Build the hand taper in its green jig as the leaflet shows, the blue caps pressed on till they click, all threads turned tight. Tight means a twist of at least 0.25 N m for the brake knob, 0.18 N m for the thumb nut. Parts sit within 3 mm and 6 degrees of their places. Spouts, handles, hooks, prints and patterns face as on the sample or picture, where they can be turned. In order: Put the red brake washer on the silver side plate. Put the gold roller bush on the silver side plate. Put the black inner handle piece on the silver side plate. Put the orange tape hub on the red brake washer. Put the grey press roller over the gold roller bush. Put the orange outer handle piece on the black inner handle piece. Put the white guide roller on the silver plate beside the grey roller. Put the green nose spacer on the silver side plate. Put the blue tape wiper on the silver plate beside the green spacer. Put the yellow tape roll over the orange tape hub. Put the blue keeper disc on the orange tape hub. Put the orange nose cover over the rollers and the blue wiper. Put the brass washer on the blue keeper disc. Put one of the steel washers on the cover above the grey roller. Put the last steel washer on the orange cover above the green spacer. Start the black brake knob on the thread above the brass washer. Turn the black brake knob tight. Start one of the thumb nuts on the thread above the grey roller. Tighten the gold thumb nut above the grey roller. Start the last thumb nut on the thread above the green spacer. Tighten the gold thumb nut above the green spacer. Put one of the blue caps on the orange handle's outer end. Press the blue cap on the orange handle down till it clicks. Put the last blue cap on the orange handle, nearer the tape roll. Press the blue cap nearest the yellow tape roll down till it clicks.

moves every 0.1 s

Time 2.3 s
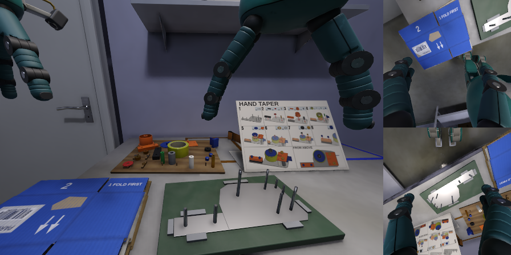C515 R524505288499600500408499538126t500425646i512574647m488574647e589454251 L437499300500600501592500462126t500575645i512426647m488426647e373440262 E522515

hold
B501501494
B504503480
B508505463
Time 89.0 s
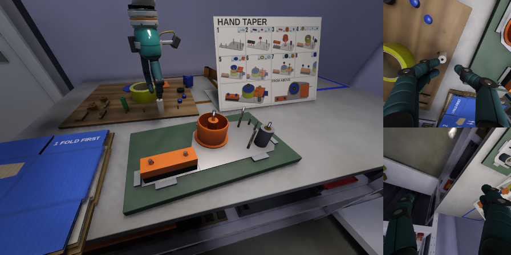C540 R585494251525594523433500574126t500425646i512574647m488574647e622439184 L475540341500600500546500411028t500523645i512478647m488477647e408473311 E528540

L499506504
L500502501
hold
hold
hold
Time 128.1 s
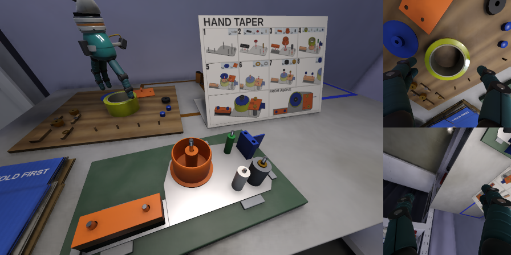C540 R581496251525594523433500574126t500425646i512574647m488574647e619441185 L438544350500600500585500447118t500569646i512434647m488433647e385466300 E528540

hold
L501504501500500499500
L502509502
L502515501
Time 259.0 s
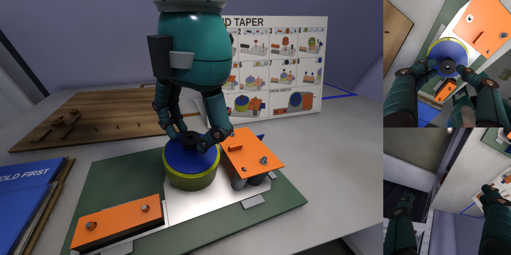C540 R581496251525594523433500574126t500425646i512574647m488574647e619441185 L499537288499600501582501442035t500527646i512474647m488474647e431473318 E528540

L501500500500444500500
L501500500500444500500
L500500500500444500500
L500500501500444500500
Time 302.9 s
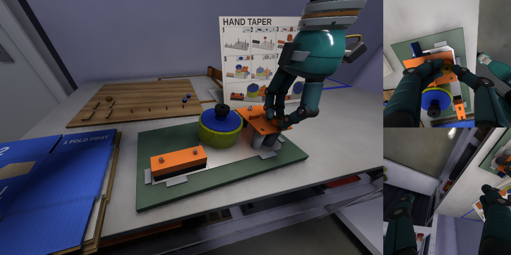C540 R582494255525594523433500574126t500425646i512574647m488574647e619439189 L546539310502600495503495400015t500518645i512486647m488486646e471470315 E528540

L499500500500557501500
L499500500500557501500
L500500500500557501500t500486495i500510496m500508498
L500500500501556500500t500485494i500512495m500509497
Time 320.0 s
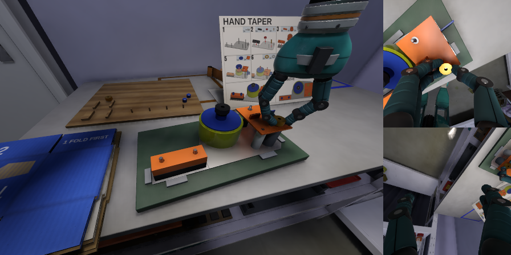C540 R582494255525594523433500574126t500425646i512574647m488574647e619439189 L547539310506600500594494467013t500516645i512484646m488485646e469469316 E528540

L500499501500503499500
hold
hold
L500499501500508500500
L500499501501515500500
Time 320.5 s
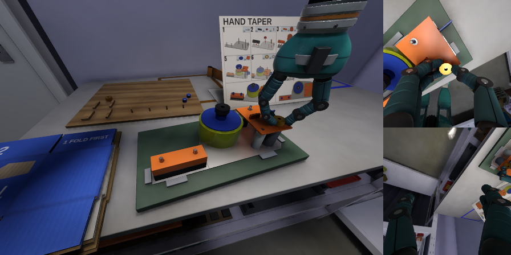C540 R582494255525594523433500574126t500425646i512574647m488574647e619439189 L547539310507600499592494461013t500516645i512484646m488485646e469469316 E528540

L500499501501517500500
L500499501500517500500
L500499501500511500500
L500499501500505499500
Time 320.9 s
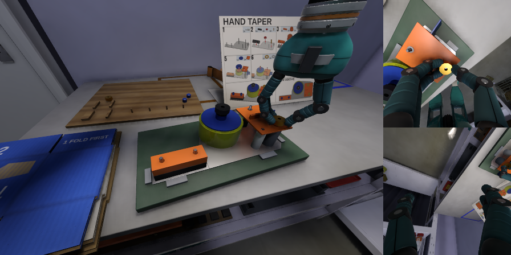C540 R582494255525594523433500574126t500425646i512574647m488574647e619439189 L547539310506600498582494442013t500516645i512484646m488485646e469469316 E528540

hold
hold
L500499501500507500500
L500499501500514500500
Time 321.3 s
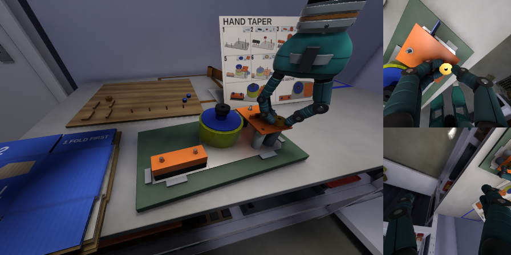C540 R582494255525594523433500574126t500425646i512574647m488574647e619439189 L547539310506600498580494441013t500516645i512484646m488485646e469469316 E528540

L500499501500518500500
L500499501501518500500
L500499502501512500500
hold
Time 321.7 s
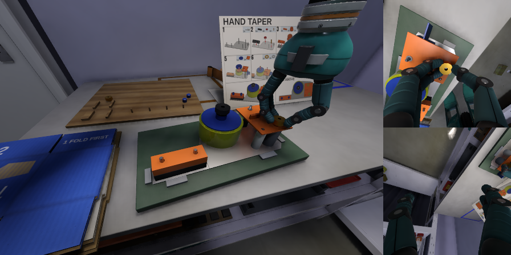C540 R582494255525594523433500574126t500425646i512574647m488574647e619439189 L547539310505600497564495423013t500516645i512485646m488486646e470469316 E528540

hold
Lt500476488i500519492m500518493
Lt500491497i500507498m500506498
Lt500501500i500499500m500499500
Lt500502500i500498500m500498500
Lt500502500i500497500m500496500
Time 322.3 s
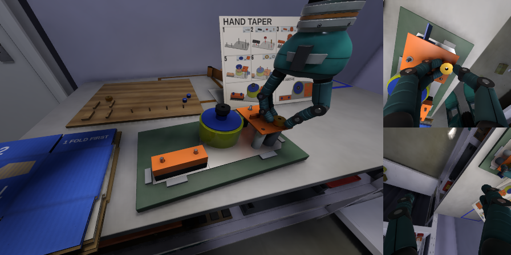C540 R582494255525594523433500574126t500425646i512574647m488574647e619439189 L546539310505600497563495423018t500519645i512483646m488485646e470469316 E528540

Lt500503500i500496500m500495500
Lt500504499i500496500m500493500
Lt500504499i500497500m500495500
L500500499t500502500i500498500
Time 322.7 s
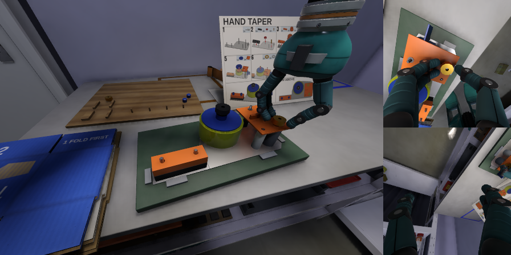C540 R582494255525594523433500574126t500425646i512574647m488574647e619439189 L547539311505600497563495422028t500523645i512478646m488478646e470469316 E528540

hold
hold
L500495500500500501500
L500489499502500503500
L501486499503500503500
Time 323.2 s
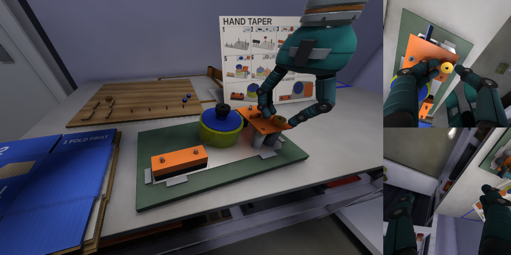C540 R582494255525594523433500574126t500425646i512574647m488574647e619439189 L546538310504600497563495422029t500524645i512478646m488477646e471467315 E528540

L501488499502500503500
L500493500
L500497501500500501500
hold
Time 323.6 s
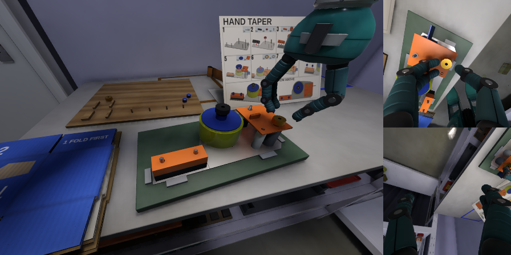C540 R582494255525594523433500574126t500425646i512574647m488574647e619439189 L547534310500600500563500422029t500524645i512478646m488477646e472465315 E528540

hold
L500494500t500502500i500498500m500499500
L500487500
L500477500
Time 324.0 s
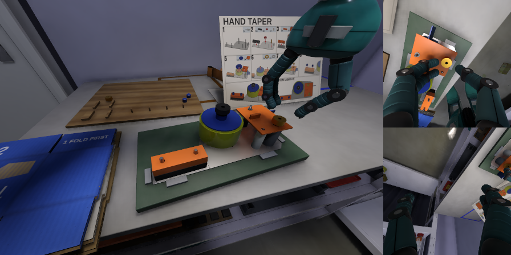C540 R582494255525594523433500574126t500425646i512574647m488574647e619439189 L547531310500600500563500422031t500525645i512476646m488477646e472463315 E528540

L497471501
L487473506501496500500
L474482511500491500500
L460493518500487500500
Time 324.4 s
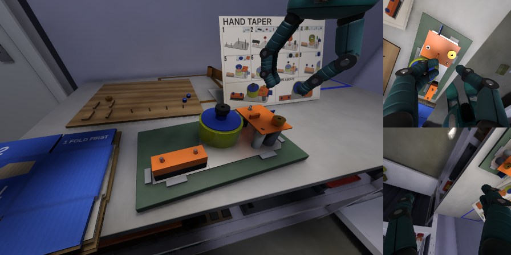C540 R582494255525594523433500574126t500425646i512574647m488574647e619439189 L541520313501600500568500426032t500525645i512476646m488476646e466457317 E528540

L451503523500484501500
L447508525500482501500
L445510526500481500500
L444510526499482500500
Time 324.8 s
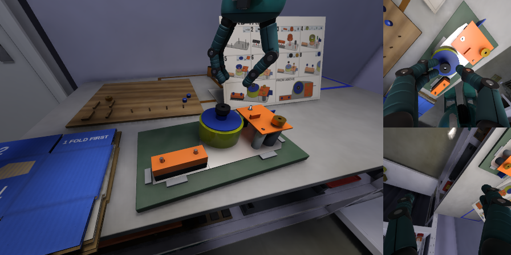C540 R582494255525594523433500574126t500425646i512574647m488574647e619439189 L519523323500600501584500446032t500526645i512476646m488476646e444458322 E528540

L445510525499482500500e448498499
L446509525500482500500
L446509525500482501500
L445511525500481501500
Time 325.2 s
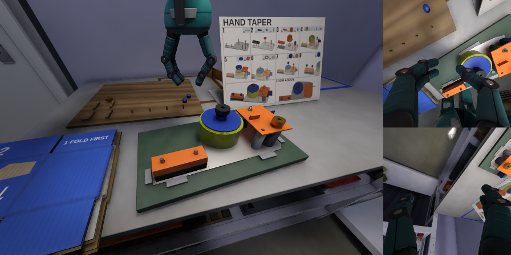C540 R585491249525594523433500574126t500425646i512574647m488574647e622437183 L498525328500600500596500471032t500525645i512476646m488476646e425455315 E528540

L445510526500481500500
L446509526500482500500
L446509526500482500500
L446509526500482500500
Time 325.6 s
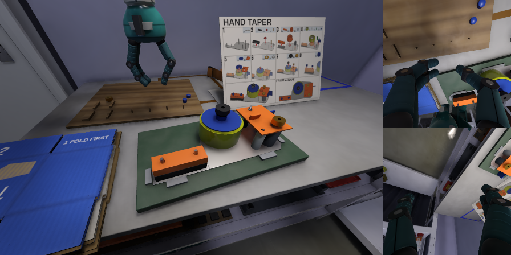C540 R585491249525594523433500574126t500425646i512574647m488574647e622437183 L473529340500600500600500499032t500525645i512476646m488476646e407455309 E528540

L445510526500482500500e472495485
L446510526500482500500
L446509526500481501500
L445510526500481501500
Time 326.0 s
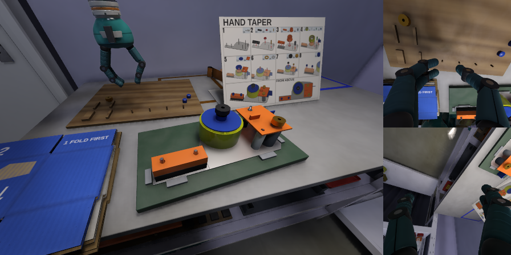C540 R585491249525594523433500574126t500425646i512574647m488574647e622437183 L452533349500600500597500523032t500525645i512476646m488476646e396454303 E528540

L446510526500482500500
L448511525501483500500
L452513523501484500500
L463518518500488500500
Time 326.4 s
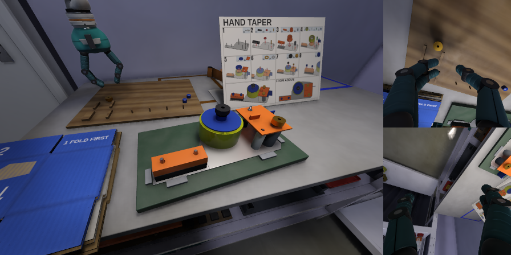C540 R585491249525594523433500574126t500425646i512574647m488574647e622437183 L426538361500600500586500551032t500525645i512476646m488476646e391455300 E528540

L476522512500492500500
L489521506
L497515501
L500508500
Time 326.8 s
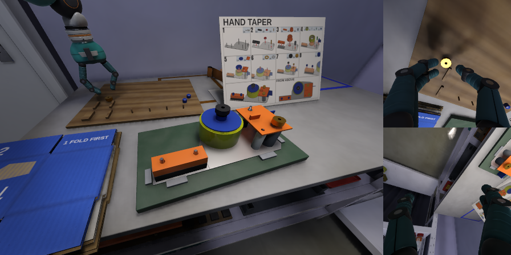C540 R585491249525594523433500574126t500425646i512574647m488574647e622437182 L420546364500600500583500557032t500525645i512476646m488476646e392460301 E528540

L500503500500499501500
L500500500
L501499500500500500500
L500501500
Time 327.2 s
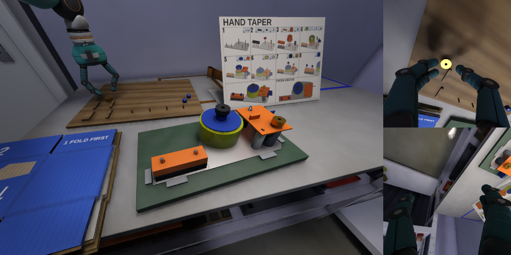C540 R585491249525594523433500574126t500425646i512574647m488574647e622437183 L420547364500600500582500557032t500525645i512476646m488476646e392460301 E528540

L501507499
L501513498
L501514499
L501512500e503503503
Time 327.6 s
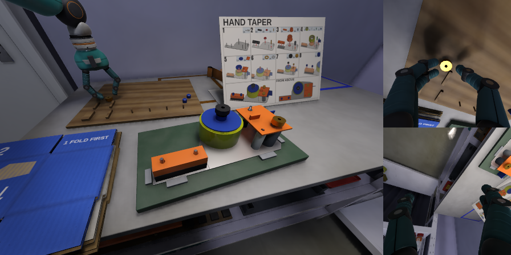C540 R585491249525594523433500574126t500425646i512574647m488574647e622437183 L420551364500600500582500557032t500525645i512476646m488476646e392462301 E528540

L500507500e503501503
hold
L500499501500500499500
hold
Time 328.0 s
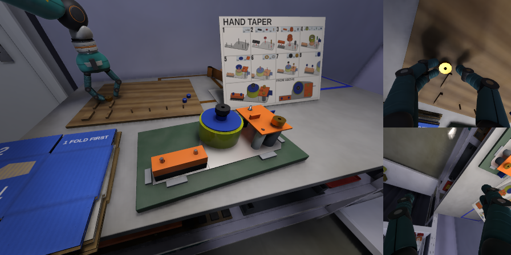C540 R582494255525594523433500574126t500425646i512574647m488574647e619439189 L417556370500600500582500557032t500525645i512476646m488476646e390465308 E528540

hold
Lt500496500i500504500m500503500
Li500505500m500504500
Lt500496500m500504500
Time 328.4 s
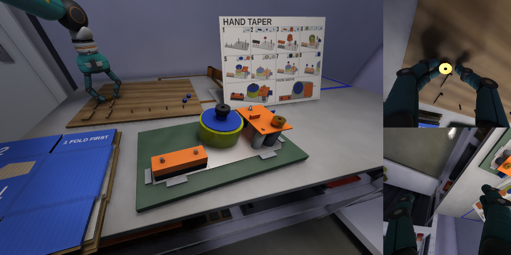C540 R582494255525594523433500574126t500425646i512574647m488574647e619439189 L417556370500600500582500557027t500523645i512478646m488478646e390465308 E528540

Lt500496500i500505500m500504500
Lt500496500i500505500m500504500
Lt500496500i500505500m500504500
Lt500498500i500505500m500504500
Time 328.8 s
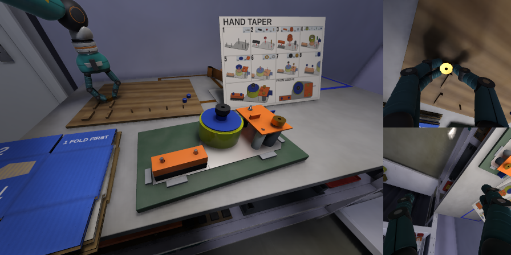C540 R582494255525594523433500574126t500425646i512574647m488574647e619439189 L417556370500600500582500557019t500519645i512483647m488482646e390465308 E528540

Li500502499m500501499
Lt500493497i500505498m500504498
L500500500t500488495i500508496m500507497
L500499500t500487495i500509497m500508497
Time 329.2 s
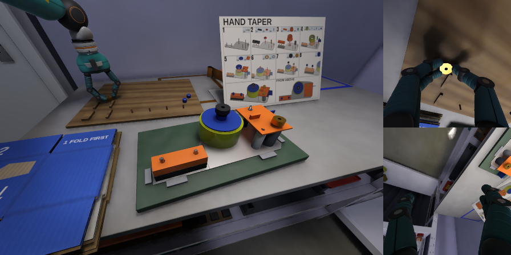C540 R582494255525594523433500574126t500425646i512574647m488574647e619439189 L417556370500600500582500557017t500518645i512484646m488483646e390465308 E528540

L500495500i500509497m500509498
L501489500m500509497
L505481498500498500500
L512476495500494500500
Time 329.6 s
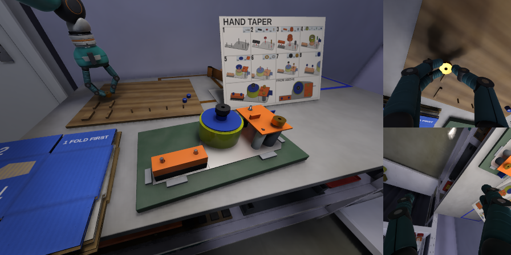C540 R582494255525594523433500574126t500425646i512574647m488574647e619439189 L418551369500600500581500558015t500517645i512484646m488484646e389463307 E528540

L526478490500485500500
L541483485499477500500
L551487481499472501500
L556490479499470501500
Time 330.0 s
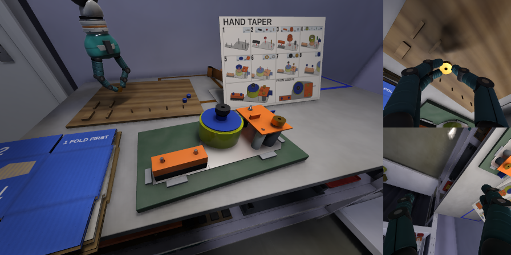C540 R582494255525594523433500574126t500425646i512574647m488574647e619439189 L434543364500600500560500580015t500517645i512484646m488484646e391459308 E528540

L557491478499469500500
L557491479500468500500e522497513
L557491479500467500500e526497514
L557491479499468500500
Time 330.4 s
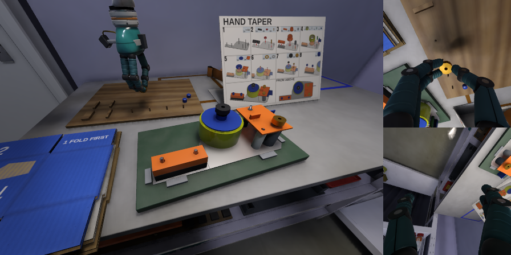C540 R582494255525594523433500574126t500425646i512574647m488574647e619439189 L459540355500600501518499598015t500517645i512484646m488484646e400458314 E528540

L556490479499468500500
L557491479499468500500
L557491479499468500500
L557491479500468500500
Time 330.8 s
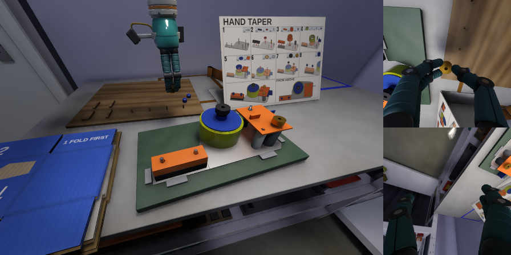C540 R582494255525594523433500574126t500425646i512574647m488574647e619439189 L487535344500600500465500594015t500517645i512484646m488484646e416459320 E528540

L556491479500468500500
L557491479500468500500e548497506
L557491480500468500500
L557491480500468500500
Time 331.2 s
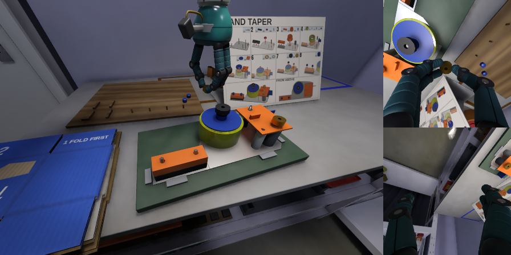C540 R582494255525594523433500574126t500425646i512574647m488574647e619439189 L509532337500600500430500572015t500517645i512484646m488484646e437458322 E528540

L556491480500468500500
L553493480500470500500
L546499483500474499500
L536505487500480499500
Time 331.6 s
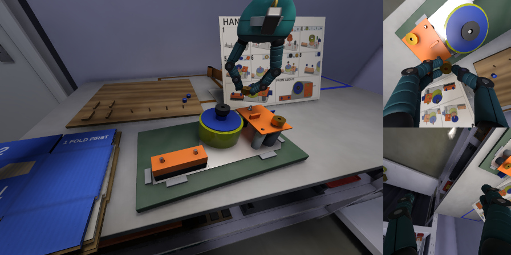C540 R582494255525594523433500574126t500425646i512574647m488574647e619439189 L534530328500600500405500532015t500517645i512484646m488484646e458459320 E528540

L520509493500488500500
L507510497
L501507500500499499500
hold
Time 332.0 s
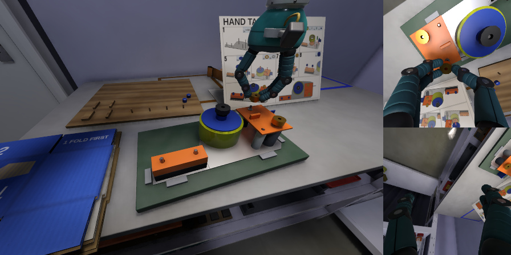C540 R582494255525594523433500574126t500425646i512574647m488574647e619439189 L537533326500600500403500525015t500517645i512484646m488484646e464461318 E528540

hold
hold
L499503500
L498505500501500500500
L497506500
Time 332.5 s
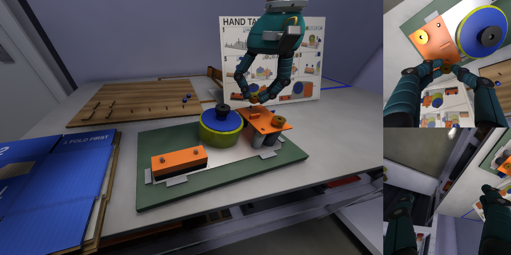C540 R582494255525594523433500574126t500425646i512574647m488574647e619439189 L537534326501600501403500525015t500517645i512484646m488484646e463462318 E528540

L498505500501500500500
L499505499501500500500
L500504499
L500504500
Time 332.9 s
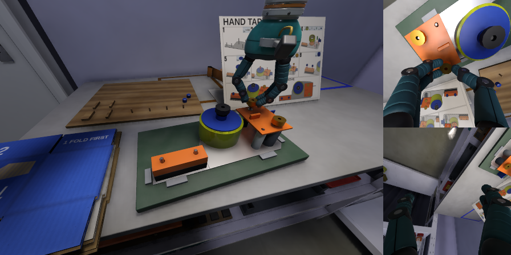C540 R582494255525594523433500574126t500425646i512574647m488574647e619439189 L536536326501600502403500525015t500517645i512484646m488484646e463463318 E528540

L500504501
L500504500
L500503500
L500502500
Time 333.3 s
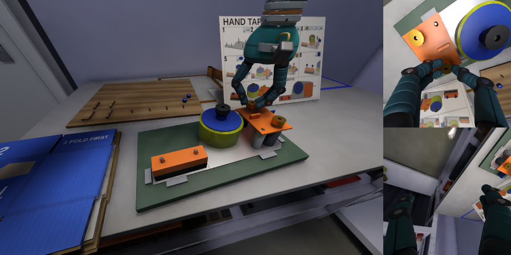C540 R582494255525594523433500574126t500425646i512574647m488574647e619439189 L536538326501600502403500525015t500517645i512484646m488484646e463464318 E528540

hold
hold
L500501500500511500500
L500501500500524500500
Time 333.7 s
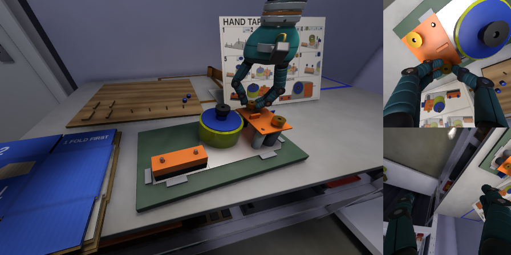C540 R582494255525594523433500574126t500425646i512574647m488574647e619439189 L537538326501600502407500535015t500517645i512485646m488484646e463464318 E528540

L500501500500537500500
L500501500500547501500
L500501500500553501500
L500501500500556500500
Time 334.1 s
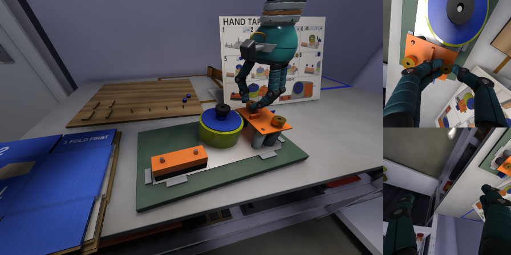C540 R582494255525594523433500574126t500425646i512574647m488574647e619439189 L537538327501600501452499588015t500517645i512485646m488484646e463465318 E528540

L500500500500557500500
L500500500500557500500
L501501499500556500500
L501501499501556500500
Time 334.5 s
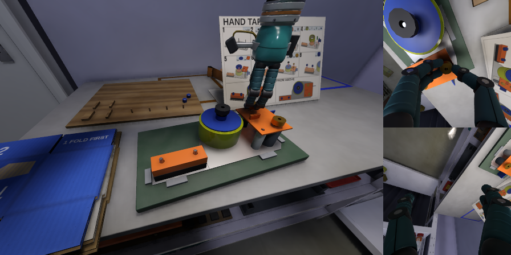C540 R582494255525594523433500574126t500425646i512574647m488574647e619439189 L537538327501600500533499594015t500517645i512485646m488484646e463465318 E528540

L500500499501557500500
L500500499500557501500
L500501499500557501500
L500500499500557500500
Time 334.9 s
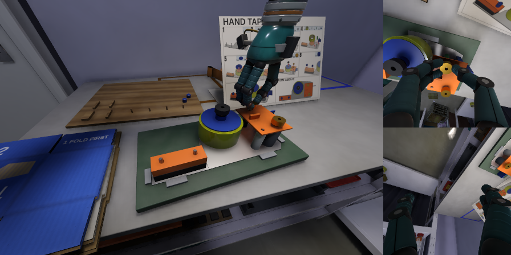C540 R582494255525594523433500574126t500425646i512574647m488574647e619439189 L537538327500600500588500547015t500517645i512485646m488484646e464466318 E528540

L499500499500557500500
L499500499500556500500
L499500499500556501500e501497500
L499500499501556501500
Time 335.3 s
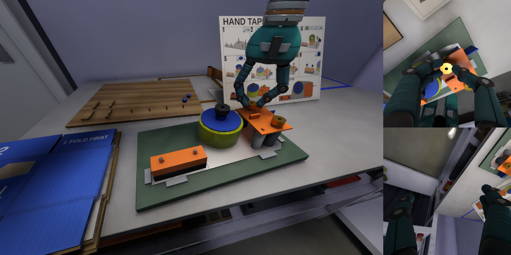C540 R582494255525594523433500574126t500425646i512574647m488574647e619439189 L537538326499600500590501456015t500517645i512485646m488485646e464466318 E528540

L498500499500557500500
L498500500500557500500
L498500500500556500500
L498500500500556501500
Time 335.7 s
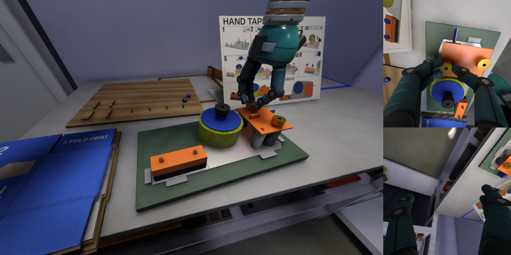C540 R582494255525594523433500574126t500425646i512574647m488574647e619439189 L537538326499600501527501404015t500517645i512485646m488485646e464466318 E528540

L498500500500557501500
L498500500500557500500
L498500501500557500500
L498500501501556500500
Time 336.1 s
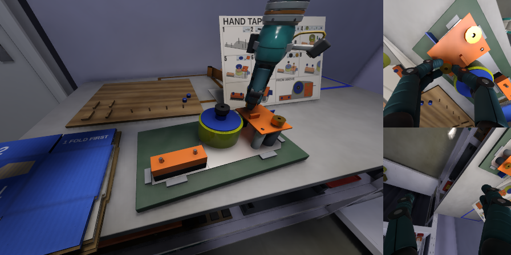C540 R582494255525594523433500574126t500425646i512574647m488574647e619439189 L537538326499600502445501416015t500517645i512485646m488484646e464466318 E528540

L499500501501556500500
L499500501500553500500
L499500501500544501500
L500500501500532501500
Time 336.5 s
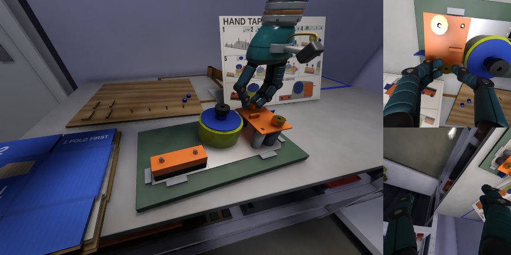C540 R582494255525594523433500574126t500425646i512574647m488574647e619439189 L536538326500600502404500472015t500517645i512485646m488484646e463466318 E528540

L500500501500518500500
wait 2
Lt500492497i500507497m500506498
Lt500497499i500502499m500502499
L500500501500499500500t500501500i500499500m500499500
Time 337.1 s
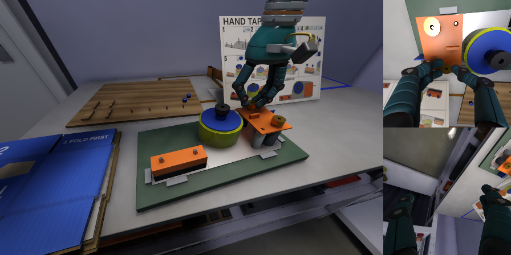C540 R582494255525594523433500574126t500425646i512574647m488574647e619439189 L536538326500600502402500482016t500517645i512485646m488484646e463466318 E528540

L500500501500497500500t500502500i500498500m500498500
L500500500500489500500t500503500i500497500m500497500
L500500500500478500500
L500499500500464500500m500498500
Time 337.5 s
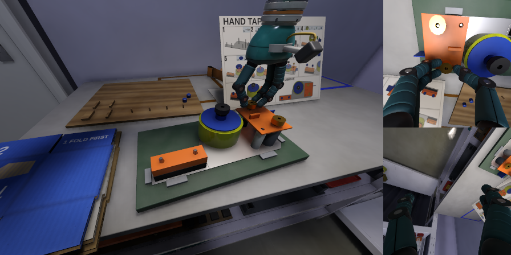C540 R582494255525594523433500574126t500425646i512574647m488574647e619439189 L536538326500600502406501465022t500521645i512481646m488481646e463466318 E528540

L500499500500453500500i500499500m500499500e502495499
L501499499500447500500t500501500i500498500m500499500
L501499499500444500500i500498500
L500500500500443500500t500501500i500498500m500499500
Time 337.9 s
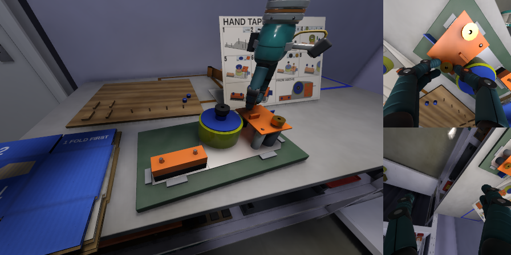C540 R582494255525594523433500574126t500425646i512574647m488574647e619439189 L537538326499600502456501410025t500522645i512480646m488480646e464465318 E528540

L500500500500443499500
L500500500500443499500
L499500500500443500500
L500500500500443500500
